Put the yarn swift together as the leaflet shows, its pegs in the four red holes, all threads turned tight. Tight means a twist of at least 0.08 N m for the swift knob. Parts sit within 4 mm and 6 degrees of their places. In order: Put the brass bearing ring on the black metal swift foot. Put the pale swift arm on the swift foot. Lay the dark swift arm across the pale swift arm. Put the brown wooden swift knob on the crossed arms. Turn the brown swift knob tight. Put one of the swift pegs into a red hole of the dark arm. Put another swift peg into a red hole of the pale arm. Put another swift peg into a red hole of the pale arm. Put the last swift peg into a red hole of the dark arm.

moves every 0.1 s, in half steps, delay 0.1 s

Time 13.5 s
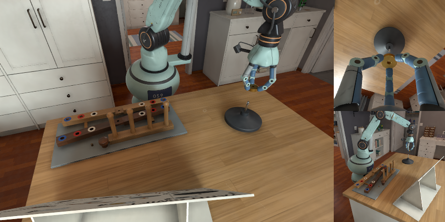C539 R578587394499600500594501534030t500477646i520511646m480511646e518494449

R503548500
R499542501
R499532501
R500524500
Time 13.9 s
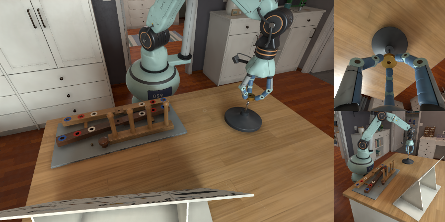C539 R579596394498600499594502534030t500477646i520511646m480511646e521496447

R500516500
R500512500
R500510500
R500508500
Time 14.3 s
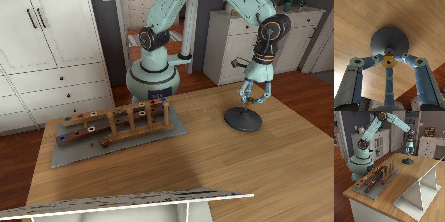C539 R579600394498600499594502534030t500477646i520511646m480511646e522497446

hold
hold
hold
R500506500
R500512500
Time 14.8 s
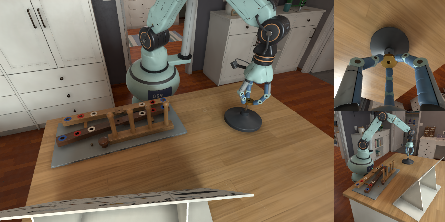C539 R579601394498600499594502534030t500477646i520511646m480511646e522498445

R500514500
R499514501
R499520501
R500526500
